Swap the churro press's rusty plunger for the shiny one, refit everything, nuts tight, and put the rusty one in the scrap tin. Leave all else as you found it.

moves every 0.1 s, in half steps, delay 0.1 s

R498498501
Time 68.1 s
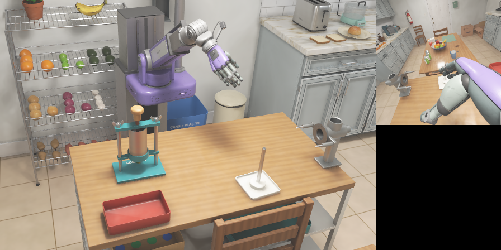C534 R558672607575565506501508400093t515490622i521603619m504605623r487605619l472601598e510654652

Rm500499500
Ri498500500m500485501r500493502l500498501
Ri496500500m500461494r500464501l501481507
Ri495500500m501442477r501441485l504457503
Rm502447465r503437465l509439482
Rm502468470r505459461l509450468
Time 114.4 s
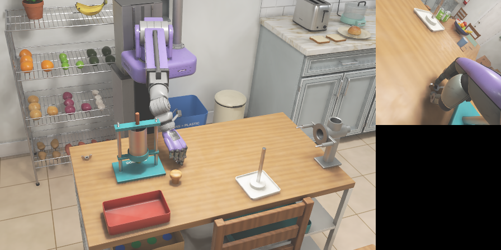C534 R504757577500600500562500422007t515528621i516570623m507532574r492528568l483530558e481702621

Rt500492501m500501503r500502506
Ri500499500m500501503r500502505l500501504
Rt500496501m500501503l500501502
Ri500499500m499501503r500501502l500501502
Rt500498501m499501503l500501504
Rm499501503r500500501
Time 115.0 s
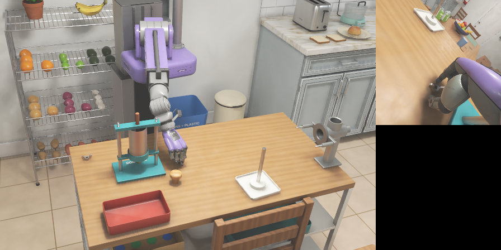C534 R504757577500600500562500422016t515521622i515571623m506535583r491532578l482532568e481702621

R498494501t500499501m500501503
R498472501t500500501m500501503
R500450500t500502500m500501502
R501442502t500503499
R501448502t500503499
R498470501
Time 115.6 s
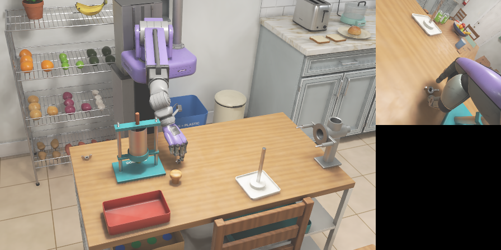C534 R504750577500600500562500422016t515522623i515571623m506536587r491532579l482532570e481696622

R498488501
hold
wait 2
Rt499495501i500507500m500503504
Rt499484502i500518499m499513521
Rt500473501i506527497m498540534
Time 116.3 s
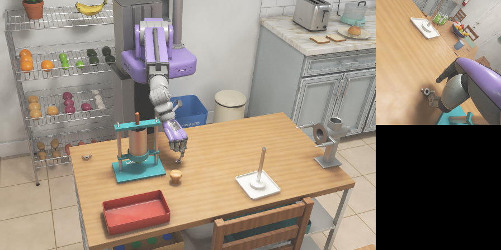C534 R504746577500600500562500422016t515523622i515572623m506537587r491532579l482532570e481693622

Rt500472499i506525496m499559531
Rt501479498i506517497m501556517
Ri504508498m502532503
Rt500496499m502515499
hold
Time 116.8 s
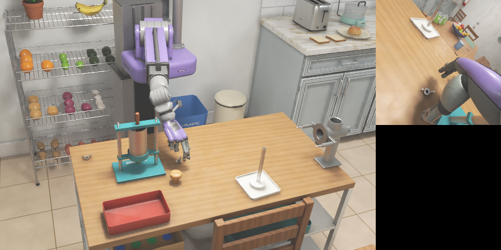C534 R504746577500600500562500422092t515492622i522602619m505596624r491532579l482532570e481693622

R498488501t500502500i501498501m500498500
R498456501500502500500t500506500i500495502m500492500
R496420500500506500500t500509500i500492502m500489500
R493390498500510500500t500511500i500490503m500488500
R488374496500514500500t500511500i500490502m500489500
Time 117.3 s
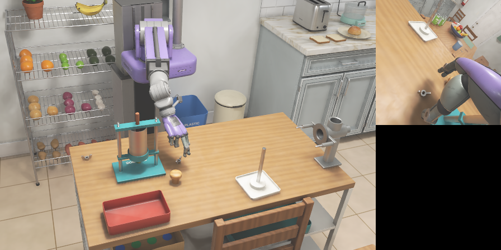C534 R503738577500600500561500421087t515496622i523599621m506597623r491532579l482532570e481687622

R481368494500516500500t500511500i500493502m500488500
R474366493499518498500t500511500i500492501m500489500
R463370488499518498500t500509500i500491500m500489500
R453376483500518500500t500507500i500489500m500495500
R438380478502518499500t500505500i500490500m500496500
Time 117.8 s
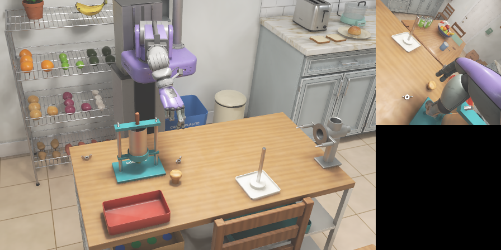C534 R498707576500600499550499413056t515511622i523585623m506580623r491532579l482532570e479661623

R424392473502518499500t500506500i500496500
R406410467500518500500t500501500m500499500
R396436462501516502500t500505499i500495500m500494499r500499497l500500499
R392470462501514502500t500497500i500498500m500499500r500500499l500500501
R402502466500512500500t500501500i500499500
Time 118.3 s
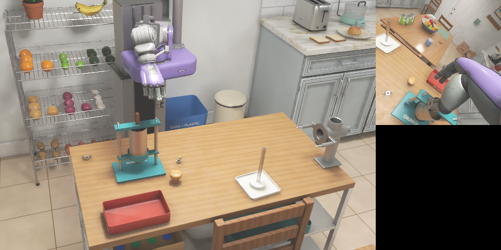C534 R479683568500600500536500407043t515518622i523577623m506575623r491531579l482532570e466641617

R434528478t500501500
R465536487t500502500
R488526496499502503500m500501500
hold
hold
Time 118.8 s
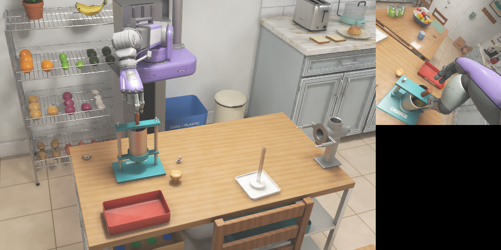C534 R465687563501600500531500405041t515519622i524576623m506575623r491532578l482532570e455645612

R501498502500500500500
hold
R501510502
R501526502
R501546502500498500500
R500562500
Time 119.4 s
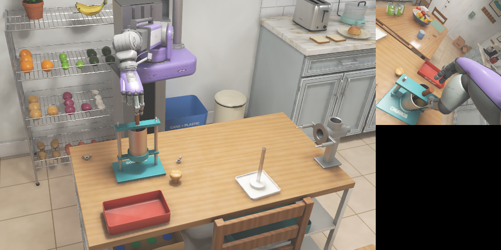C534 R465690563500600500530500405041t515519622i524576623m506576623r491532578l482532570e456647612

R500562500
R500552500
R501536502
R499522503
R499510503
